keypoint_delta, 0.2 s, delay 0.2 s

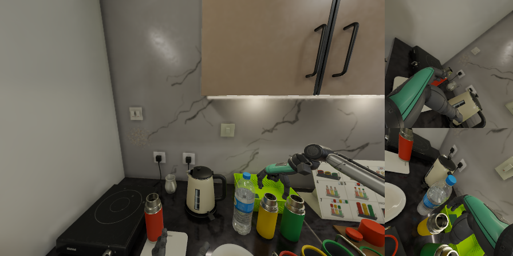R 324 370 449, 0 100 0, -67 0 75, 69, tips 15 5 124, 24 88 126, 6 89 125, -10 40 66, -21 39 59. L -23 369 259, 27 0 96, 96 -1 -27, 96, tips 15 12 123, 21 -106 124, 4 -106 125, -13 -107 122, -28 -104 102. Base. Head 6 11. Camera 597, 0 23 97, 100 0 0

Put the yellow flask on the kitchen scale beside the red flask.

R499523500493501508507501493t500505500i500496500m500495500r500500500l500500500 L500500500t500500500i500500500m500500500
